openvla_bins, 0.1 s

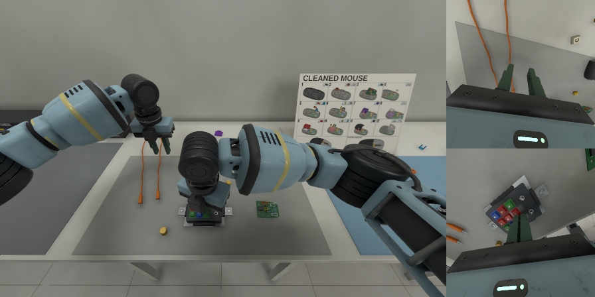R -45 167 431, -1 73 68, 92 27 -28, 2. L -210 5 545, 0 73 69, 100 0 0, 30. Base. Head 0 43. Camera 456, 0 -73 -68

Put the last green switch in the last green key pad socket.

128 128 128 128 128 128 41 128 128 128 128 128 128 69 128 128 128 128 128
